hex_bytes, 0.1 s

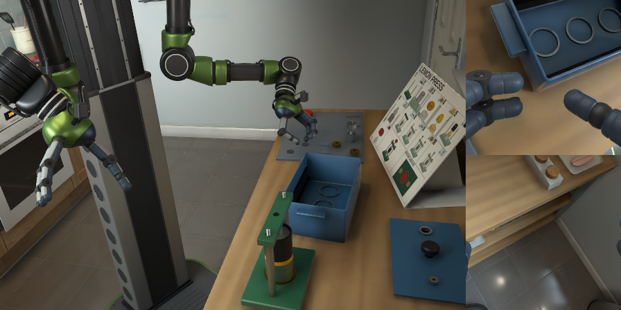R -287 374 621, 29 71 -64, -68 -32 -66, 126, tips 0 -75 146, 12 74 147, -12 74 147. L 156 581 1132, 34 76 -55, -77 -12 -63, 31, tips 0 25 129, 12 -24 131, -12 -24 131. Base. Camera 707, -4 47 88, 100 9 0

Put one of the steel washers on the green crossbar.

80080080080080080000080080080080080080080080080076C6F97BB8997DC751BF4800800800800800800800800800800800800
